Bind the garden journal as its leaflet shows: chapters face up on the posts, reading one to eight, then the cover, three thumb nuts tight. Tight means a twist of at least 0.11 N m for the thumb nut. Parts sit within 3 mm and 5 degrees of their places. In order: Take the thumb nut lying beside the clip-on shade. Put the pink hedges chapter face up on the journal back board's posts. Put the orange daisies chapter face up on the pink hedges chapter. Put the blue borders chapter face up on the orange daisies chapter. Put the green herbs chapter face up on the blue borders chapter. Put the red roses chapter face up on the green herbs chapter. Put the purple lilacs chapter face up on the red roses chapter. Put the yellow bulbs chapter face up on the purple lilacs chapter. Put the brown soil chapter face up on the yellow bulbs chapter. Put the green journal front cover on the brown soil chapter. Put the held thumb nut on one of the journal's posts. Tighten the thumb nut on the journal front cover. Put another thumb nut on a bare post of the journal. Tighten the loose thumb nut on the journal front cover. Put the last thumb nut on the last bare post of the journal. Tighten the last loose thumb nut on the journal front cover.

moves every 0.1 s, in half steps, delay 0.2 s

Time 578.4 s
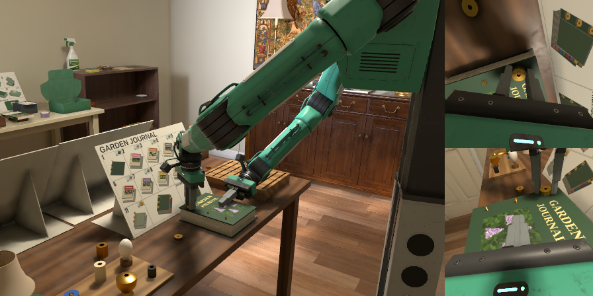C517 R501640549438531428424501565000e598567628 L475640544500600500460500592024e501550463

L500500498500610500500
L498500496500610500500
L498500496500610500500
L498500496500610500500
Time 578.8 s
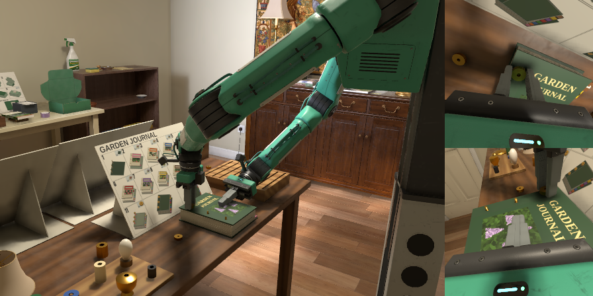C517 R501640549438531428424501565000e598567628 L475640544500600500541500591024e497545464

L498500494500588500500
L498500494500544500500
L496500494500512500500
hold
